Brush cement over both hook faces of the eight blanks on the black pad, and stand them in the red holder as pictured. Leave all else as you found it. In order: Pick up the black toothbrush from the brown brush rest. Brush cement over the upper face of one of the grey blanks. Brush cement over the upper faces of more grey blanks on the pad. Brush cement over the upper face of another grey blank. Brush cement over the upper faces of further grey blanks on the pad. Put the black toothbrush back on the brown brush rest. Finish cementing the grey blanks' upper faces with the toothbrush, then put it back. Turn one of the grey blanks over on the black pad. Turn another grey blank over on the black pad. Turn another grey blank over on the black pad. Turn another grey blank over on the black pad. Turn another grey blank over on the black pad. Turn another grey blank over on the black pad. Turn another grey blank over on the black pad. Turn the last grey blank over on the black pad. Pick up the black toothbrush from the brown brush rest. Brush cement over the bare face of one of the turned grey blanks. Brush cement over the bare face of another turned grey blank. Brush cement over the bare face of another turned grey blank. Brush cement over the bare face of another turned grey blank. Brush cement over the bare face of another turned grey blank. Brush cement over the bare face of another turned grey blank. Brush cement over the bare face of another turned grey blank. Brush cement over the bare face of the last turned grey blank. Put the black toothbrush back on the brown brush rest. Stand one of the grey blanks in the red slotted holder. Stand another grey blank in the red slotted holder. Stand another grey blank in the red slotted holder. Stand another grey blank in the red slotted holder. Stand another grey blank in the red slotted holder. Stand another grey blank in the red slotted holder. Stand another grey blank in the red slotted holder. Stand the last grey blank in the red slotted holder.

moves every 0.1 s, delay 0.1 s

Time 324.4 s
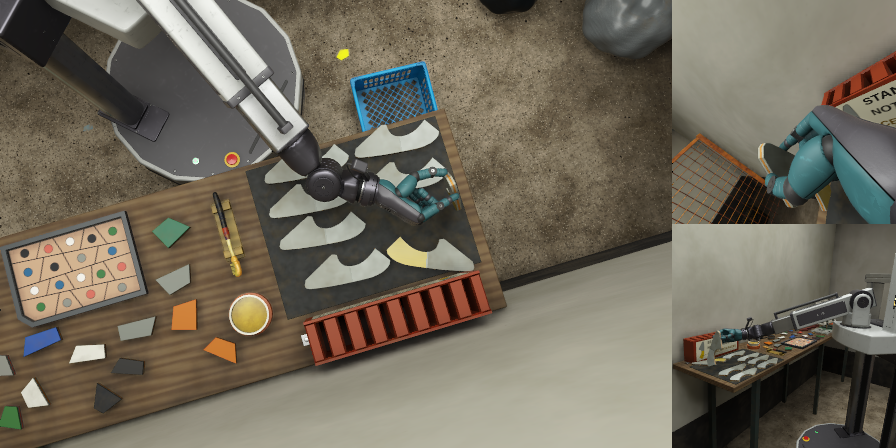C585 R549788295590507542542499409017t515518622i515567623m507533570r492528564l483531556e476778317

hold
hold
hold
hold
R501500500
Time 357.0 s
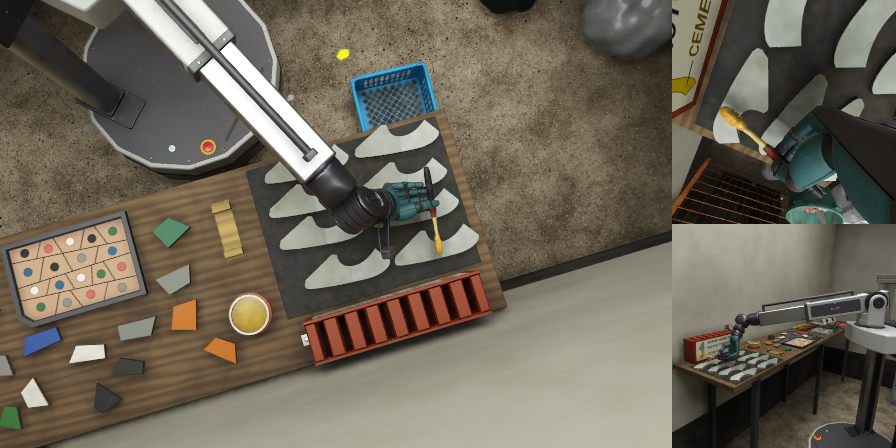C585 R545815291593531518467594506006t515536622i521558622m504556623r487553619l472555607e489769301

hold
R500500500
R500502500
R500510500501500499500
R503518499502500498500
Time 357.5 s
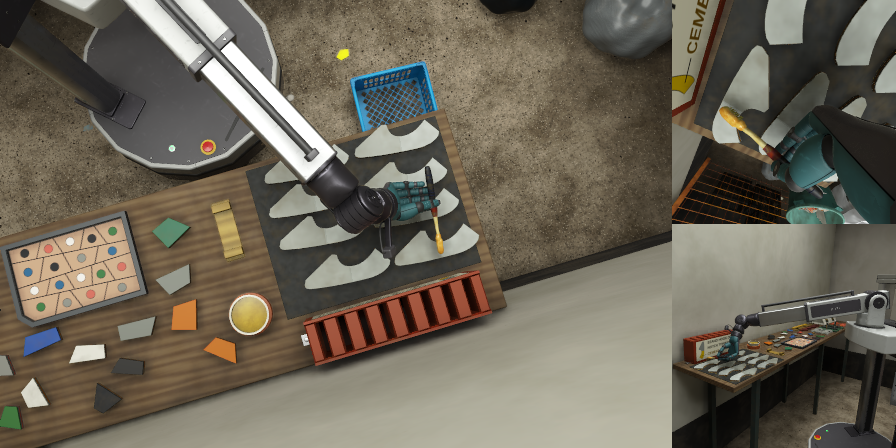C585 R545816291593531518468594507006t515536622i521558622m504556623r487553619l472555607e489769301

R520513499502500498500
R538505501
R546501511
R542500522
R513499527
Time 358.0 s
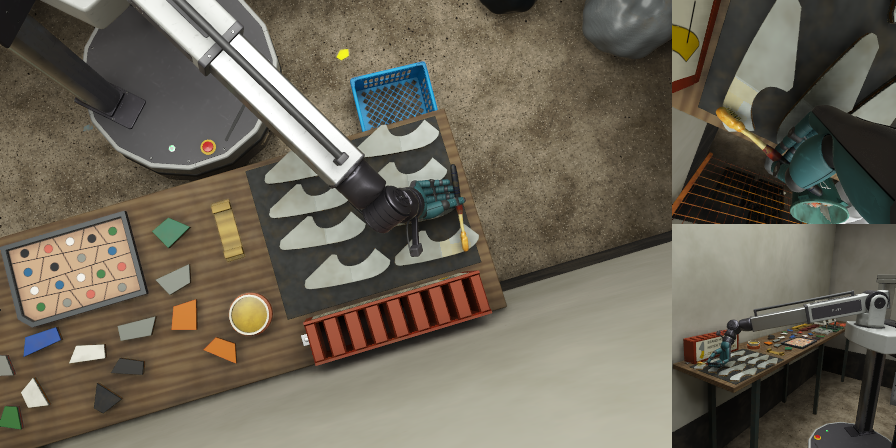C585 R561821294594528519470595509006t514536622i521557622m504556623r487554620l472555607e501775301

R482499523
R465499498
R463500473
R466501464t501518493i499494499m501497499
R475501470
